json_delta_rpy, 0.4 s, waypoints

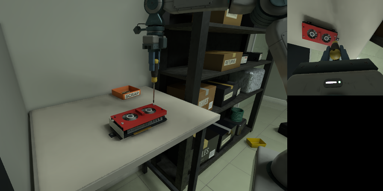R 577 46 225, -1 0 -100, 12 -99 0, 31. Base. Camera 228 559 332, 58 -74 -35, -78 -62 0

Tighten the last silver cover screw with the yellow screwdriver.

{"arm": {"position": {"x": 0.0, "y": 0.6, "z": -0.5}, "rotation": {"roll": 0.2, "pitch": 0.4, "yaw": 6.9}, "grip": 0.00}, "base": {"forward": 0.9, "left": 0.0, "turn_left": 0.0}}
